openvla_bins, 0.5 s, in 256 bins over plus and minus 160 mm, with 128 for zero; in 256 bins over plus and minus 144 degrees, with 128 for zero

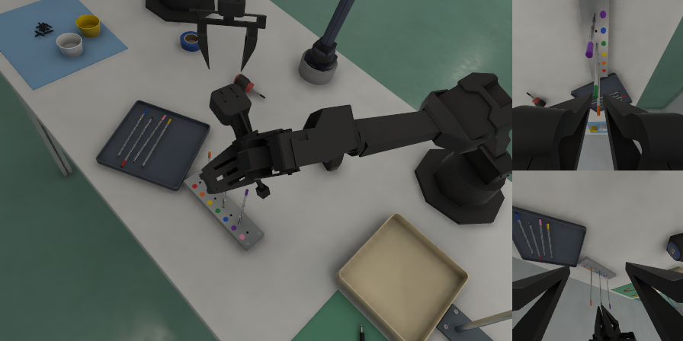R -64 -222 780, -8 90 42, 99 2 15, 66. L -51 -4 648, -43 10 90, -79 43 -43, 13. Camera 713, 14 -53 -84

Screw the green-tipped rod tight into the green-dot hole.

128 128 128 128 128 128 254 128 134 136 136 105 89 50
